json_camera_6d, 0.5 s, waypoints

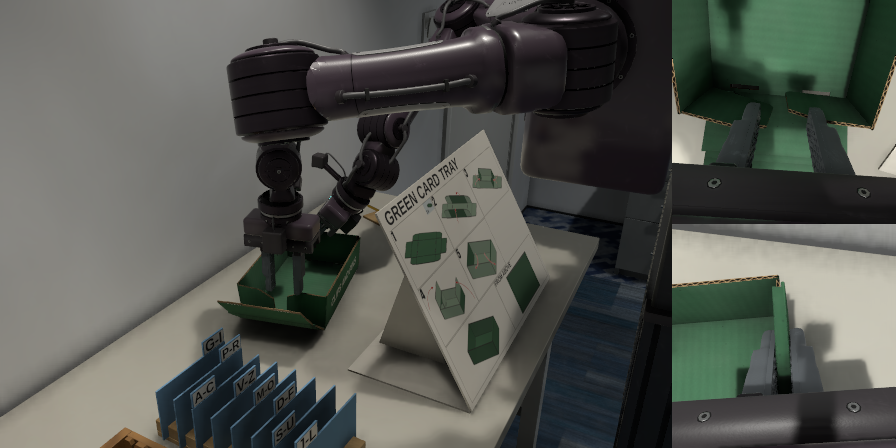R -57 33 1282, -62 62 48, 27 -41 87, 9. L -83 97 1072, 1 91 43, 96 11 -25, 36. Base. Camera 614, -1 -91 -42
{"right": {"position": [-0.057, 0.033, 1.282], "rotation": [-0.738, -0.670, -0.081, 0.274, -0.407, 0.872], "gripper": 0.009}, "left": {"position": [-0.083, 0.097, 1.072], "rotation": [0.268, -0.412, 0.871, 0.963, 0.106, -0.246], "gripper": 0.036}, "base": [0.000, 0.000, 0.000]}

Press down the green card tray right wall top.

{"right": {"position": [-0.058, 0.030, 1.282], "rotation": [-0.743, -0.665, -0.075, 0.274, -0.404, 0.873], "gripper": 0.006}, "left": {"position": [-0.083, 0.098, 1.073], "rotation": [0.273, -0.407, 0.872, 0.962, 0.109, -0.250], "gripper": 0.036}, "base": [0.000, 0.000, -0.001]}
